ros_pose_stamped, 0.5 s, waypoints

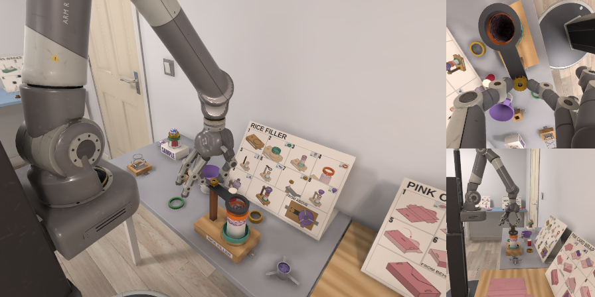R 370 -155 207, 0 0 -100, -85 53 0, 22, tips 0 -24 176, 30 100 173, 0 20 177, -30 101 173. Camera -120 -501 654, 73 47 -49, 56 -83 3
pose: {position: {x: 0.3697, y: -0.1550, z: 0.2073}, orientation: {x: -0.487, y: 0.873, z: 0.000, w: 0.002}}
gripper: {position: 0.0216}
thumb: {thumb_x: 0.0000, thumb_y: -0.0244, thumb_z: 0.1758}
index: {index_x: 0.0303, index_y: 0.1005, index_z: 0.1733}
middle: {middle_x: 0.0000, middle_y: 0.0205, middle_z: 0.1774}
ring: {ring_x: -0.0303, ring_y: 0.1006, ring_z: 0.1733}

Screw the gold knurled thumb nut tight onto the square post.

pose: {position: {x: 0.3692, y: -0.1557, z: 0.2074}, orientation: {x: -0.610, y: 0.792, z: 0.001, w: 0.001}}
gripper: {position: 0.0262}
thumb: {thumb_x: 0.0000, thumb_y: -0.0272, thumb_z: 0.1758}
index: {index_x: 0.0303, index_y: 0.1018, index_z: 0.1730}
middle: {middle_x: 0.0000, middle_y: 0.0233, middle_z: 0.1776}
ring: {ring_x: -0.0303, ring_y: 0.1013, ring_z: 0.1729}
